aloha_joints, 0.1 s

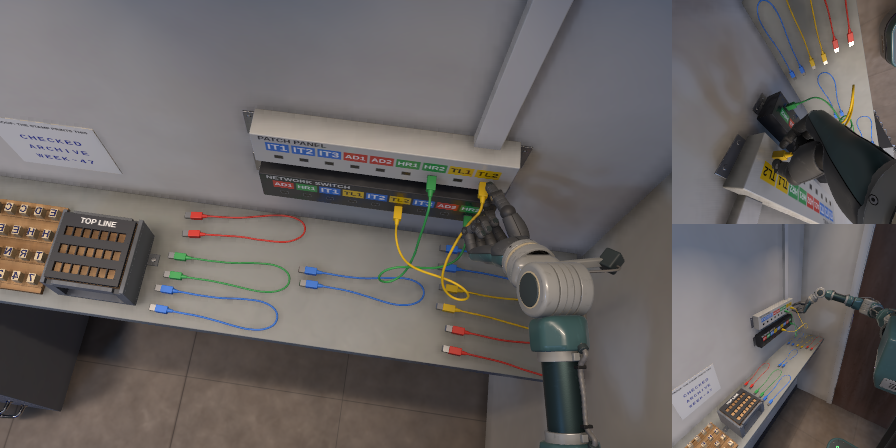R joints 68 68 -57 82 94 -55 167, 687 -372 1184, 92 39 -8, -10 4 -99, 9, tips 15 30 124, 15 64 125, 6 43 73, -10 40 63, -22 40 57. Torso joints 791. Base. Camera 246 -204 2076, 38 6 -93, 15 -99 0
[1.186, 1.185, -0.988, 1.435, 1.645, -0.953, 2.915, 0.09, 0.015, 0.030, 0.124, 0.015, 0.064, 0.125, 0.006, 0.043, 0.073, -0.010, 0.040, 0.063, -0.022, 0.040, 0.057, 0.791, 0.000, 0.000, 0.000]

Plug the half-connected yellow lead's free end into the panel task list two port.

[1.129, 1.297, -0.966, 1.551, 1.692, -0.916, 2.868, 0.11, 0.015, 0.029, 0.124, 0.015, 0.065, 0.125, 0.006, 0.044, 0.074, -0.010, 0.040, 0.066, -0.021, 0.040, 0.058, 0.791, 0.000, 0.000, 0.000]
